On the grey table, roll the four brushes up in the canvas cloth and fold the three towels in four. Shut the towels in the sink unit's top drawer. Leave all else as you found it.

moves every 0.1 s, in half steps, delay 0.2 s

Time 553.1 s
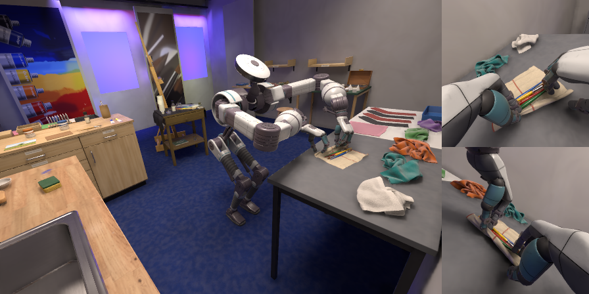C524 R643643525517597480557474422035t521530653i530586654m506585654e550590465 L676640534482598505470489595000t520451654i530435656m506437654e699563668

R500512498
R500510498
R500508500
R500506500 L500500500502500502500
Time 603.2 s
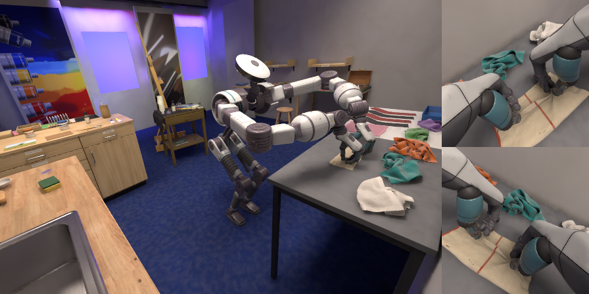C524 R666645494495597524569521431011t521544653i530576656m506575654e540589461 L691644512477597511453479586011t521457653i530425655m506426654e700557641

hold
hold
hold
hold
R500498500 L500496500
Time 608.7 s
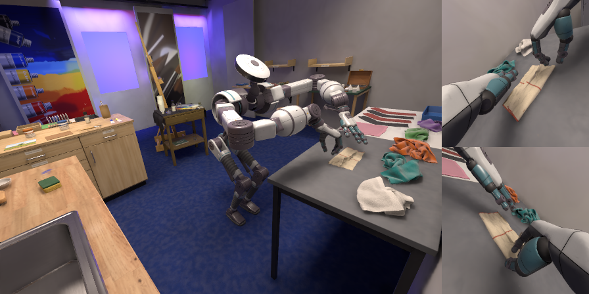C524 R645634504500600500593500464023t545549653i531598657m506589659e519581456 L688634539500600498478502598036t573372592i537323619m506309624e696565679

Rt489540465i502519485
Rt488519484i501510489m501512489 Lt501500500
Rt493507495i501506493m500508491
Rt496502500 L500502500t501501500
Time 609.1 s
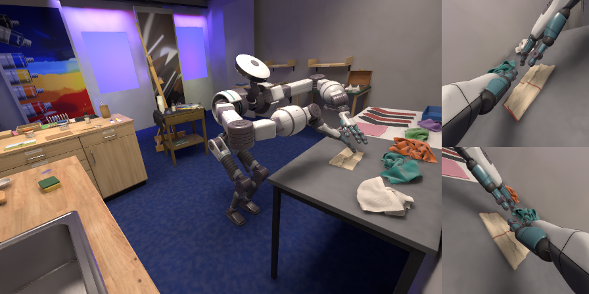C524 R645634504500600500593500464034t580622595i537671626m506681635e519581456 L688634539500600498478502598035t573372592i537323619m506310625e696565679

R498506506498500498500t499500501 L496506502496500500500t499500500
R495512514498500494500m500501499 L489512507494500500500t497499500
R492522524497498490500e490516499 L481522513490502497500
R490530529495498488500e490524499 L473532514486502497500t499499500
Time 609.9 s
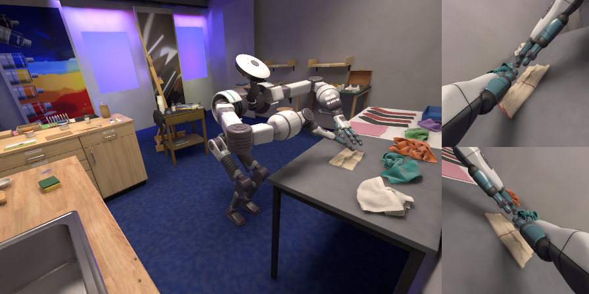C524 R644641509510599497593490465036t574627592i537677619m506690626e517587455 L683641541502599488480512597036t574372591i537323619m506310625e694571685

R497554518494498475500e477568508 L483554507476502496500t496498500
R495554514492500477500 L488554505476500496500t493497500
R497546512493500479500 L490546503478500496500t497499500
R497540508493500483500t499501500 L492538501480500497500
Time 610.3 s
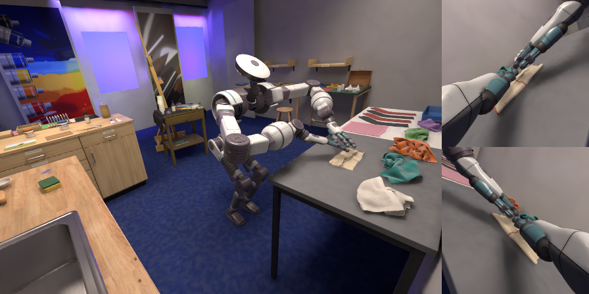C524 R643653515528595490590470468036t574627592i538677619m506690626e511604457 L678653543505595469482531593035t573372592i538323619m506310625e691581694

R498530504495500488500 L496528500486500497500t502501500
R498522502497500492500t500500499 L498520500490500497500
Rt498501500 L500510500
R500504500500500498500
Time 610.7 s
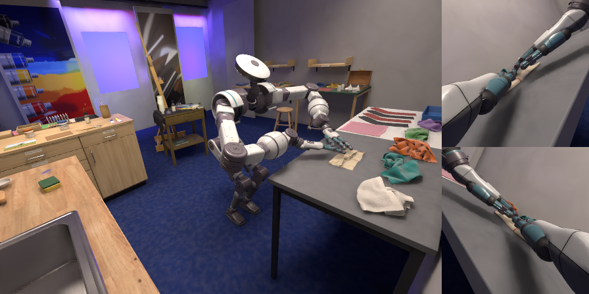C524 R643660516539591486586459470036t576627592i538677619m506690626e508613459 L676660543507590458483543589035t572372592i538323619m506310625e690586696

hold
Rt501500500
Rt501500500
R502502498t498501500 L500502500
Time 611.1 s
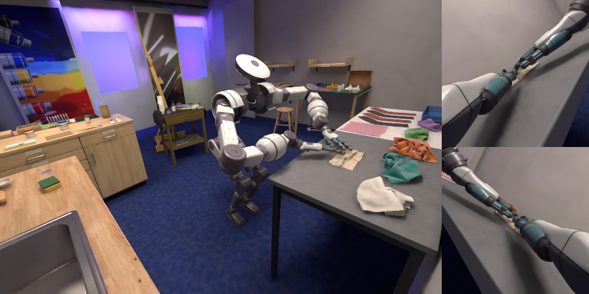C524 R643661516540591486585458470035t574628592i538677619m506690626e508614459 L676661543508590457483544588035t573372592i538323619m506310625e690587696

R502506498e502496498 L500506498
R502512498 L500510498
R502514498 L502514498
R502516498 L502516500
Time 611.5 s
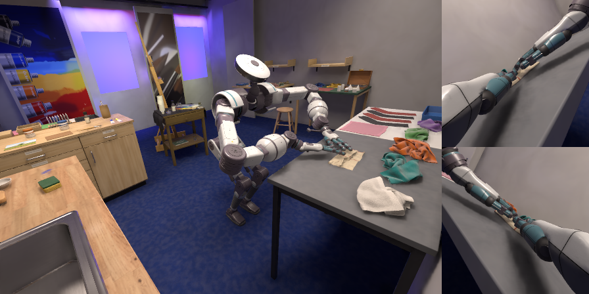C524 R644662516540591486585458470035t573628592i538677619m506690626e508614459 L676662542508590457483544588035t573372592i538323619m506310625e690587695

R500514498t501500500 L502516498
R500512498 L502512498
R500508498t501499500 L500508500
Rt499500500 L500504500
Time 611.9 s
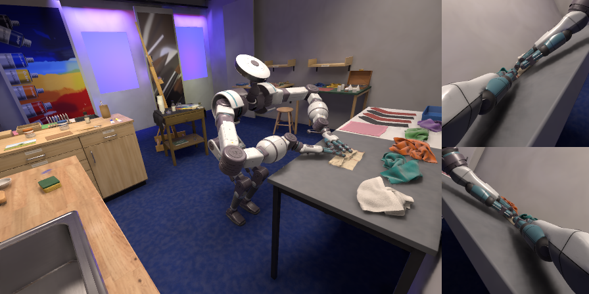C524 R644665516540591486585458470036t575627592i538677619m506690626e507616460 L677665542508590457483544588035t573372592i538323619m506310625e691588694

Rt497501500 L500502500
hold
Rt499501500
hold
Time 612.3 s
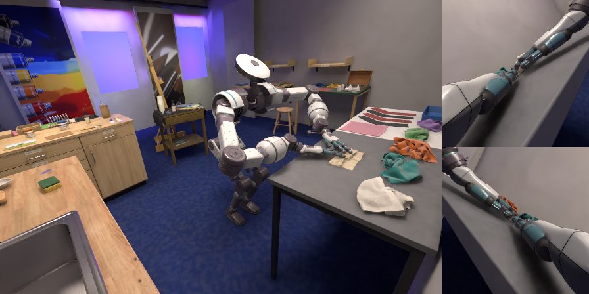C524 R644666516540591486585458470036t574627592i538677619m506690626e507616460 L677666542508590457483544588035t573372592i538323619m506310625e691589694

R500500502t500501500 L498500502
R498500502
R496500504t501500500 L496500504
R496500506t497501500 L493500508
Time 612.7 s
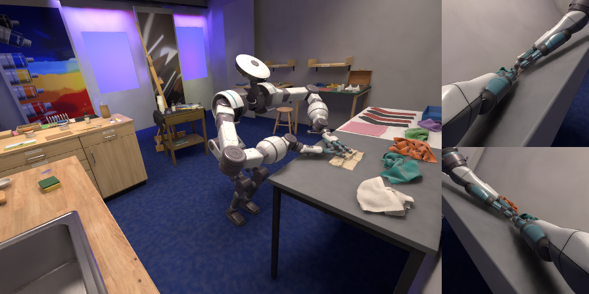C524 R644666516540591486585458470036t575627592i538677619m506690626e507616460 L676666542508590457483544588035t573372592i538323619m506310625e691589694

R493500510t496502500 L493500510
R491500509 L493500510
R491500509t498501500e500498500 L491500509
R491500509t501500500e502496500 L491500509
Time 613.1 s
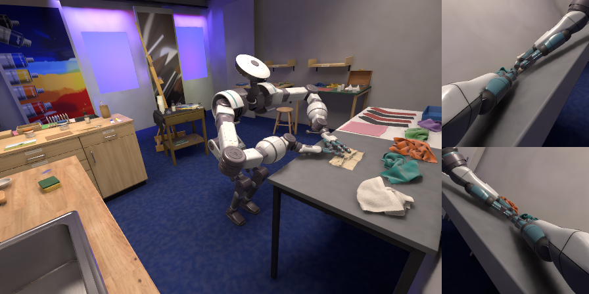C524 R642666518540591486585458470035t574628592i538677619m506690626e507617460 L675666544508590457483544588035t573372592i538323619m506310625e690589696

R493500510t501500500 L491500509
R491502509 L491502509
R491500509t498501500 L491500507
R493500508t499500500 L493500508
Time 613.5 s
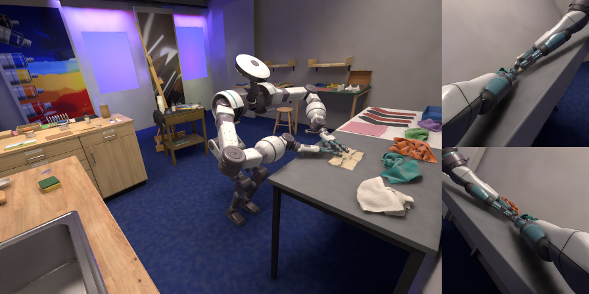C524 R641666519540591486585458470035t575627591i538677619m506690626e507617460 L673666546508590457483544588035t573372592i538323619m506310625e689589697

R496500504 L496500506
R498500504
Rt498501500 L500500502
hold
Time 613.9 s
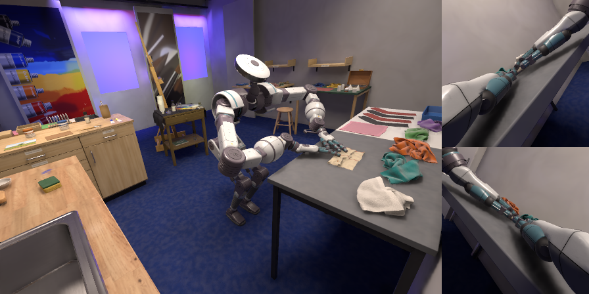C524 R640666521540591486585458470036t574627591i538677619m506690626e507618460 L672666547508590457483544588035t573372592i538323619m506310625e689589699

Rt499500500
R500500500
hold
R500492498 L500490500
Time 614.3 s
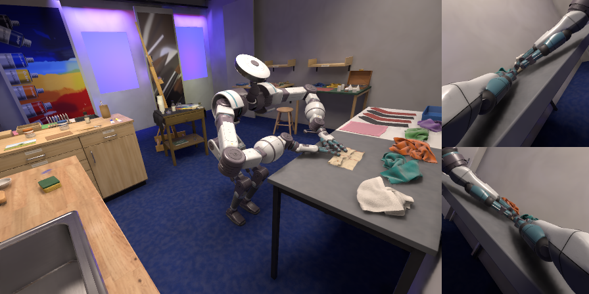C524 R640666521540591486585458470035t572628592i538677619m506690626e507618461 L672666547508590457483544588035t573372592i538323619m506310625e688589699

R498480498 L502480500
R498464494500500502500e503470490 L506464498502500500500e498480506
R501454490502500506500e507456486 L510456497506500500500
R507452480505500512500e513440485 L517452493512500503500
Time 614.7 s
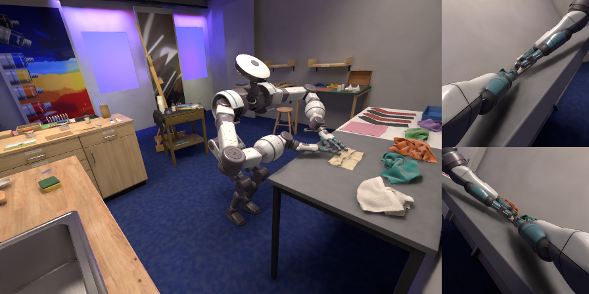C524 R639663521540591486586458470035t572628591i538677619m506690626e506617460 L673663547508590457483544588035t573372592i538323619m506310625e688588700

R512454475507500519500 L521456489520500503500
R516454469508500523500 L529454482524500504500
R521454461508500527500 L534454474526500506500
R527452454510502527500 L538452469527500508500
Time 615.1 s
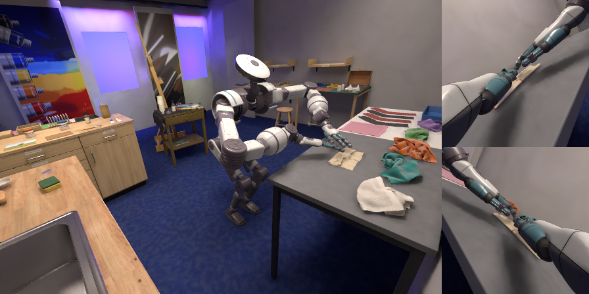C524 R641652516529595490590470468035t572628591i538677619m506689626e510602457 L677652546506595468482532593035t573372592i538323619m506310625e690581697

R532452450510504525500e531428494 L537452463527498508500
R534454448512506523500e532436498 L537452459525494508500
R536452444513512519500e530448500 L540452453521488510500e524450424
R536458446513514515500e530462502 L540456453517486511500e519454427
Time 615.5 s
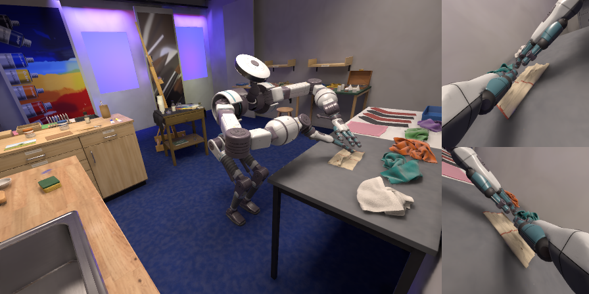C524 R645644507513599496593487465035t572628591i538677619m506689626e515591456 L684644540502599485480515597035t573372592i538323619m506310625e694574688

R534466452511512513500e530472504 L535464456515486509500
R527476462507510509500e524482504 L528474468512490507500
R520482473506508506500e518486503 L522480476508492505500
R511492485 L513488487
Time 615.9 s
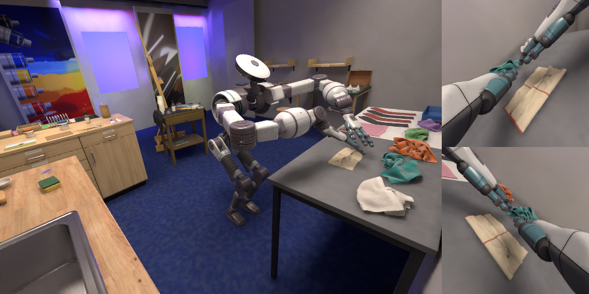C524 R653635496501600505590502456035t572628591i538677619m506689626e522581456 L692635530494600498470500595035t573372592i538323619m506310625e698564670

hold
R500500500
R500500500 L500500500
hold
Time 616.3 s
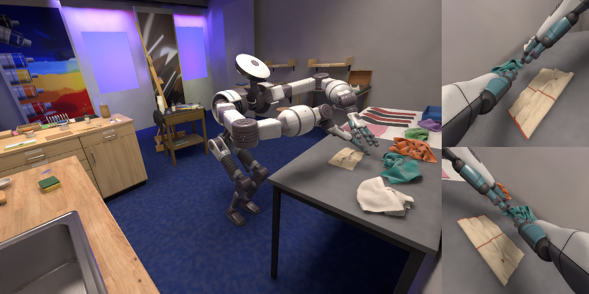C524 R654634494499600507589504455035t572628591i538677619m506689626e524580456 L694634529493600500468498595035t573372592i538323619m506310625e699562668

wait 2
Lt512509505i499506507m500503503
Lt527539525i496519519m500514513
Lt517575546i494530525m500530522
Lt475602555i494538525m500546523
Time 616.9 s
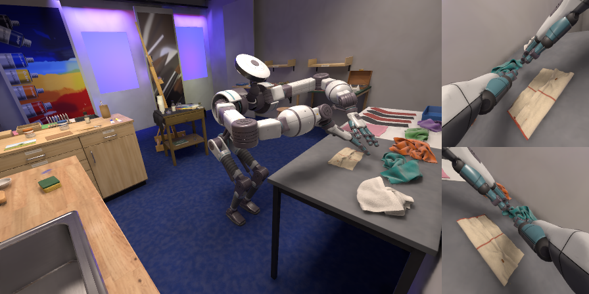C524 R654634494499600506589503455035t572628591i538677619m506689626e524580456 L694634529494600499468499595038t580377595i537327624m506312628e699562668

Lt426601536m500542514
Lt438566514i498516508m500527506
Lt461533498
Lt485512497i500502501
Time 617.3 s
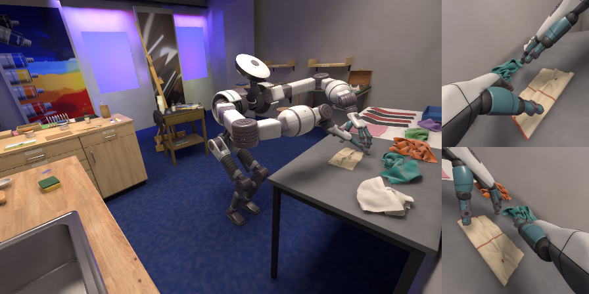C524 R654634494499600506589503455035t572628591i538677619m506689626e524580456 L694634529494600499468499595098t563480654i530364651m506359653e699562668

hold
Rt511493504i499495506m500498502 Lt497502499
Rt527464522i496482518m500487512
Rt519429545i494471525m500469522
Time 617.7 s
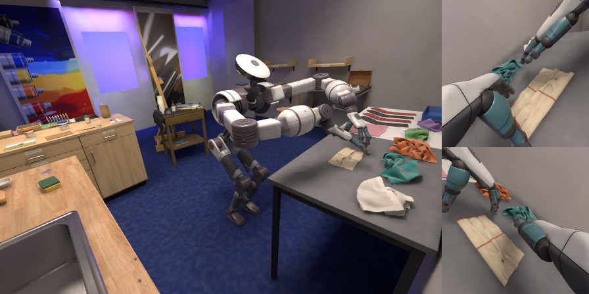C524 R654634494499600506589503455035t572628591i538677619m506689626e524580456 L694634529494600499468499595119t522513652i530370653m506370655e699562668

Rt480401554i494463525m500458521
Rt430400540i496474515m500459514
Rt432429516i498482508m500473507
Rt462465500m500487503
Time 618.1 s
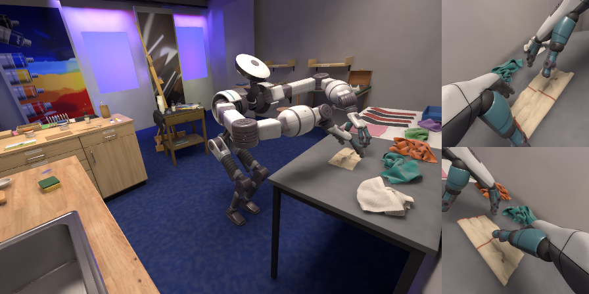C524 R654634494499600506589503455073t593559637i532648645m506657648e524580456 L694634529494600499468499595119t522514652i530370653m506370655e699562668

Rt485485496
Rt493499499i500499500m500497500 Lt500496501i500504501m500501500
Rt495505500i500497500m500495500 L500500498t500492502i500507501m500505500
R502500498500502500500t498509501i500495500m500492500 Lt500489502i500509501m500508500
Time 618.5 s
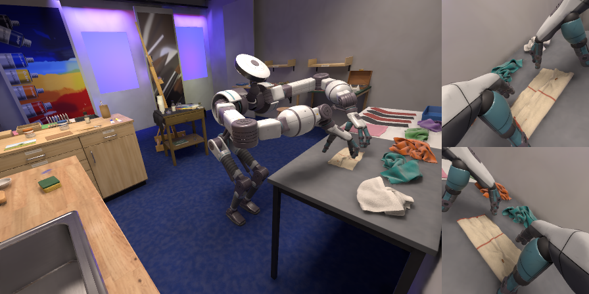C524 R654634494499600506589503455119t525489653i530626655m506631655e524580456 L694634529494600499468499595119t522514652i530370654m506370655e699562668

R504502498t499510500i500494499m500490500 L500502494500498500500t500489501i500510500m500510500
R506502498502504500500t499510500m500489500 L499502492500496502500t500492500i500510500m500510500
R508504499502504498500t500510500m500489500 L499504490500496502500i500510500m499510500
R510504497500504498500t500510500i501497499m500490500 L499504490500496500500i500510500m499511500
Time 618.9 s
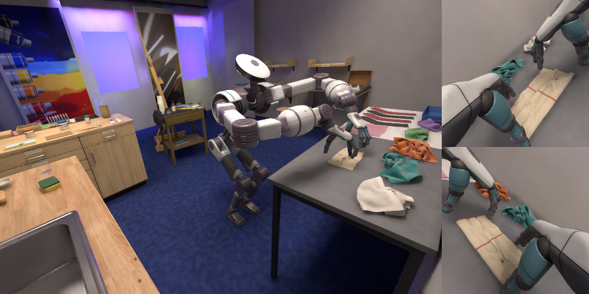C524 R655634494500600506589503454097t522500654i529615657m506620654e524581457 L694634528493600499467499594100t522502654i530384655m506380655e699562667

R510504497500506498500t500511500i501493500m500490500 L499504488500496500500t499499498i500510500m500511500
R510502497t500510500i500491500m500490500 L497502488500496502500t499495499i500510500m500511500
R510502497500506500500t500509500i500490500m500489500 L499504488498496502500t500491500i500510500m500510500
R510502497500506500500t500509500i500490500m499489500 L499504488498494502500t500490500i500511500m500511500
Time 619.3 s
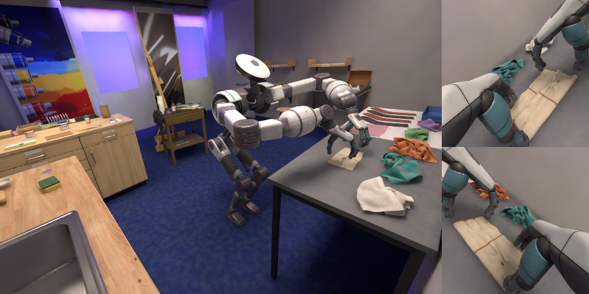C524 R656635494501600507587503451078t521511653i530612655m506608654e525581457 L693634526493600499465498594084t522498654i530395655m506392655e699562665

R510504497502506498500t500508500i500490500m499489500 L499504488t500489500i500511500m500511500
R510504497502504498500t500508500i500490500m500489500 L499502488500496500500t500489500i500511500m500511500
R508504497500504498500t500509500i500489500m500489500 L497502488500496500500t500489500i500511500m500510500
R510504497500506498500t500509500i500489500m500489500 L499502488498494502500t500489500i500511500m500510500
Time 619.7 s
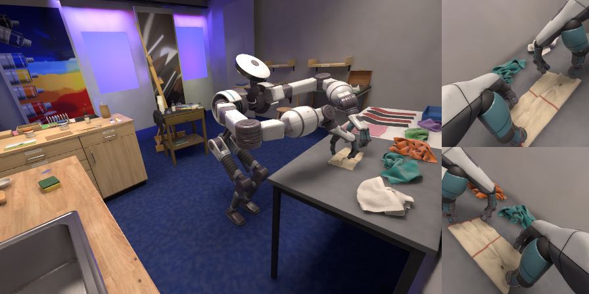C524 R659635493502600508585503447051t521524654i530597655m505592655e528582457 L693635523491600498462499592055t521484653i530411655m506408655e700562662

R510504499500506498500t500510500i500489500m500490500 L499504488t500489500i500506500m500511500
R510504499500506500500t500510500i500489500m500495500 L499504488500496502500t500489500i500506500m500506500
R510504497500504500500t500504500m500495500 L499504488500496500500t500489500m500505500
R510504497502504498500t500504500i500494500 L499502488500494500500t500496500i500502500m500501500
